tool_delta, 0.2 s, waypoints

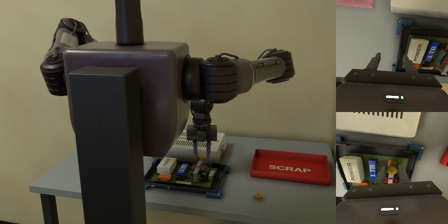R 111 591 1310, 0 100 0, 99 0 -11, 34. L -111 564 1341, 0 100 0, 96 0 -29, 64. Base. Camera 1503, -1 30 95, 100 3 0

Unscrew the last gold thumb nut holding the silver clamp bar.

R500501500500500532500 L500500500 B500500500
